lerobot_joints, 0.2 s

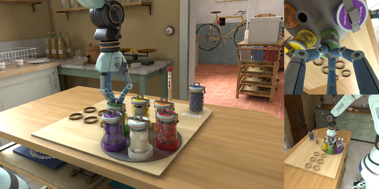R joints 9 16 119 1 40 -128, 409 -64 136, 1 -1 -100, -48 88 -1, 12, tips 0 -17 146, 6 4 142, -16 10 146. Torso joints 318. Base. Camera -143 -511 366, 81 51 -30, 52 -85 -4
{"j1.pos": 8.7, "j2.pos": 16.2, "j3.pos": 118.9, "j4.pos": 0.5, "j5.pos": 40.4, "j6.pos": -128.0, "grip.pos": 9, "thumb_x.pos": 0.0, "thumb_y.pos": -16.8, "thumb_z.pos": 146.1, "index_x.pos": 6.2, "index_y.pos": 4.0, "index_z.pos": 142.3, "middle_x.pos": -15.5, "middle_y.pos": 9.6, "middle_z.pos": 145.8, "t1.pos": 318.3, "forward.pos": 0.0, "left.pos": 0.0, "turn_left.pos": 0.0}

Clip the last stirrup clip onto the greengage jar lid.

{"j1.pos": 8.7, "j2.pos": 16.6, "j3.pos": 119.1, "j4.pos": 0.6, "j5.pos": 39.7, "j6.pos": -128.0, "grip.pos": 0, "thumb_x.pos": 0.0, "thumb_y.pos": -8.4, "thumb_z.pos": 142.6, "index_x.pos": 5.0, "index_y.pos": 3.0, "index_z.pos": 141.3, "middle_x.pos": -7.1, "middle_y.pos": -2.0, "middle_z.pos": 139.8, "t1.pos": 318.3, "forward.pos": 0.1, "left.pos": 0.0, "turn_left.pos": 0.0}
